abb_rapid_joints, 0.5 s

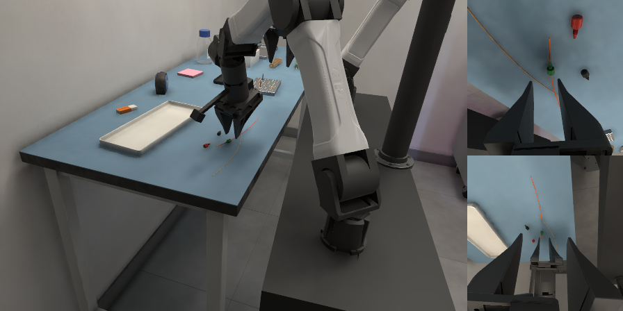R joints 0 -24 123 69 67 -64, 254 -267 177, 19 40 -90, -92 39 -2, 54. L joints 51 36 89 40 73 -61, 334 -58 35, -8 -37 -93, 92 -39 8, 30. Camera 130 760 442, 20 -85 -49, -97 -25 4
T_ROB_R: MoveAbsJ [0.4,-24.5,123.3,69.3,66.6,-64.3], vmax, fine, tool0;
T_ROB_R: g_MoveTo 54.0;
T_ROB_L: MoveAbsJ [50.9,35.9,89.4,40.3,73.1,-60.7], vmax, fine, tool0;
T_ROB_L: g_MoveTo 30.0;

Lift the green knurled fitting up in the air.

T_ROB_L: MoveAbsJ [50.9,37.6,89.3,38.9,73.1,-60.2], vmax, fine, tool0;
T_ROB_L: g_MoveTo 24.0;
